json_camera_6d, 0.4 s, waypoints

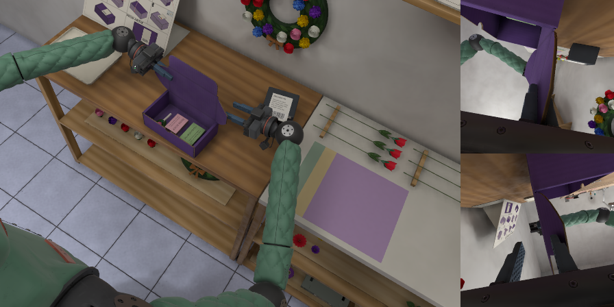R 7 -142 1293, -85 -40 35, -53 70 -48, 41. L -203 -265 1340, 80 61 -2, 54 -69 47, 3. Base. Camera 1987, 10 -51 -85
{"right": {"position": [0.007, -0.142, 1.293], "rotation": [0.055, 0.592, 0.804, -0.530, 0.700, -0.479], "gripper": 0.041}, "left": {"position": [-0.203, -0.265, 1.340], "rotation": [-0.271, 0.389, 0.880, 0.542, -0.694, 0.474], "gripper": 0.003}, "base": [0.000, 0.000, 0.000]}

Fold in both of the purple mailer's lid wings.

{"right": {"position": [-0.051, -0.161, 1.294], "rotation": [-0.062, 0.531, 0.845, -0.523, 0.704, -0.480], "gripper": 0.048}, "left": {"position": [-0.203, -0.266, 1.342], "rotation": [-0.270, 0.397, 0.877, 0.527, -0.702, 0.480], "gripper": 0.000}, "base": [0.000, 0.000, 0.001]}
